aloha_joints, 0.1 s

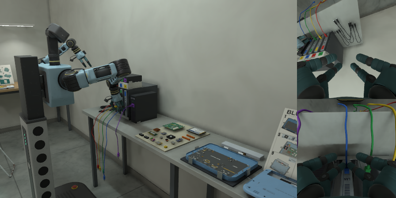R joints 106 24 -118 108 85 -63 -6, 454 -58 840, 21 0 -98, 0 100 0, 36, tips 19 -26 111, 19 26 111, -19 9 129, -19 -9 128. L joints 132 89 -91 120 105 -94 -74, 413 336 1136, 50 -18 -85, 34 94 0, 37, tips 19 26 111, 19 -26 111, -19 -19 131, -19 18 131. Torso joints 633. Base. Camera -377 -1464 1324, 60 76 -24, 78 -62 -1
[2.307, 1.552, -1.586, 2.102, 1.828, -1.635, -1.296, 0.33, 0.019, 0.026, 0.111, 0.019, -0.026, 0.111, -0.019, -0.019, 0.131, -0.019, 0.018, 0.131, 1.850, 0.422, -2.067, 1.889, 1.477, -1.105, -0.096, 0.33, 0.019, -0.026, 0.111, 0.019, 0.026, 0.111, -0.019, 0.009, 0.129, -0.019, -0.009, 0.128, 0.633, 0.000, 0.000, 0.000]

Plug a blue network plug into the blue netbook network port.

[2.307, 1.552, -1.586, 2.102, 1.827, -1.635, -1.296, 0.33, 0.019, 0.027, 0.112, 0.019, -0.026, 0.111, -0.019, -0.018, 0.131, -0.019, 0.018, 0.131, 1.850, 0.422, -2.067, 1.889, 1.478, -1.105, -0.097, 0.33, 0.019, -0.026, 0.111, 0.019, 0.027, 0.111, -0.019, -0.010, 0.119, -0.019, 0.009, 0.118, 0.633, 0.000, 0.000, 0.000]
